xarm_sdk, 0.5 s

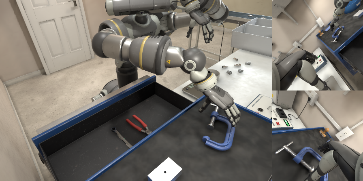R 841 -220 200, 0 0 -100, 94 34 0, 81, tips 12 -11 103, 18 89 104, 3 90 106, -11 90 102, -24 88 86. L 580 18 325, 0 0 -100, -100 0 0, 81, tips 13 10 103, 18 -89 104, 3 -90 105, -11 -90 102, -24 -88 86. Camera 1017 -666 614, -65 49 -58, 63 77 -7
right.set_servo_cartesian([840.9, -220.4, 200.1, -180.0, 0.2, 109.7])
right.set_gripper_position(850)
right.move_thumb(12.4, -11.3, 102.9)
right.move_index(17.7, 88.8, 104.3)
right.move_middle(3.1, 89.6, 105.6)
right.move_ring(-10.8, 90.3, 102.1)
right.move_little(-23.9, 87.8, 85.8)
left.set_servo_cartesian([580.3, 17.6, 324.6, 179.9, -0.1, -90.0])
left.set_gripper_position(850)
left.move_thumb(12.6, 10.3, 103.3)
left.move_index(17.7, -89.0, 104.3)
left.move_middle(3.4, -89.5, 105.3)
left.move_ring(-10.5, -90.1, 102.1)
left.move_little(-23.6, -87.9, 85.7)

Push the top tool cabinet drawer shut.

right.set_servo_cartesian([728.3, -275.1, 188.7, -180.0, 0.9, 109.7])
right.move_thumb(12.4, -10.3, 102.9)
right.move_index(17.6, 88.2, 104.6)
right.move_middle(3.1, 89.8, 105.5)
right.move_ring(-10.7, 89.6, 102.1)
right.move_little(-24.0, 88.2, 85.8)
left.set_servo_cartesian([579.8, 16.8, 325.0, 180.0, 0.0, -90.0])
